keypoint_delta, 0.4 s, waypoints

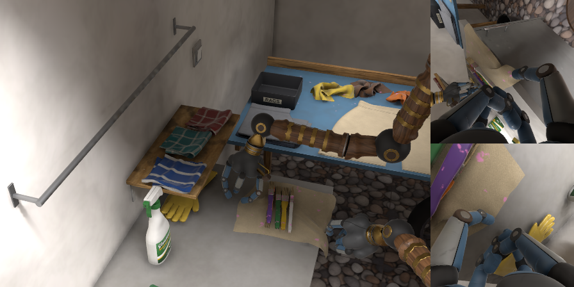R 50 1259 1410, -34 91 -22, -92 -28 28, 32, tips 0 -36 174, -26 0 109, 0 15 179, 17 0 140. L 368 1246 1196, -40 67 62, 72 65 -24, 42, tips 0 42 176, -27 0 110, 0 -20 179, 15 0 140. Base. Camera 2206, -1 59 81, 100 1 0

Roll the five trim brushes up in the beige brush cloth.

R513486513496499500504502498t500500500i500500504m500500500r507500489 L483457507516511488503515492t500501500i500500504m500500500r506500490
